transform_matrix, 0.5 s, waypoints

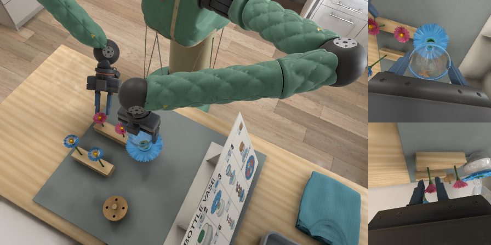R 681 88 949, 68 37 -64, -48 88 0, 26. L 708 288 1050, 0 0 -100, -16 99 0, 84. Base. Camera 976 545 1807, -44 -20 -88, -55 83 9
right matrix: -0.561 -0.475 0.678 0.681 -0.304 0.880 0.365 0.088 -0.770 -0.001 -0.638 0.949; gripper: 0.026
left matrix: -0.987 -0.162 0.001 0.708 -0.162 0.987 -0.002 0.288 0.000 -0.002 -1.000 1.050; gripper: 0.084
base: 0.000 0.000 0.000

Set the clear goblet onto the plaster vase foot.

right matrix: -0.561 -0.475 0.678 0.681 -0.303 0.880 0.366 0.088 -0.770 0.000 -0.638 0.949
left matrix: -0.987 -0.162 0.001 0.701 -0.162 0.987 -0.001 0.288 0.000 -0.001 -1.000 1.048; gripper: 0.070
